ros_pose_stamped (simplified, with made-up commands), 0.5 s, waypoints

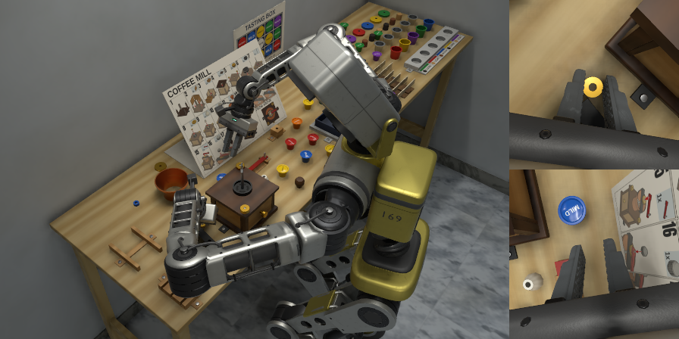R 462 -132 85, 12 43 -89, 96 -26 0, 22. L 432 111 26, 12 -44 -89, -97 -26 0, 21. Base. Camera -89 894 1140, 30 -65 -70, -91 -41 0
right_pose: {position: {x: 0.4625, y: -0.1324, z: 0.0849}, orientation: {x: -0.773, y: -0.591, z: -0.183, w: 0.141}}
right_gripper: {position: 0.0218}
left_pose: {position: {x: 0.4324, y: 0.1113, z: 0.0258}, orientation: {x: 0.771, y: -0.592, z: 0.186, w: 0.140}}
left_gripper: {position: 0.0206}
base: {forward: 0.0000, left: 0.0000, turn_left: 0.000}

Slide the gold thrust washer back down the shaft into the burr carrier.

right_pose: {position: {x: 0.4620, y: -0.1323, z: 0.0847}, orientation: {x: -0.774, y: -0.590, z: -0.183, w: 0.140}}
right_gripper: {position: 0.0224}
left_pose: {position: {x: 0.4029, y: 0.1480, z: 0.1163}, orientation: {x: 0.772, y: -0.591, z: 0.186, w: 0.142}}
left_gripper: {position: 0.0173}
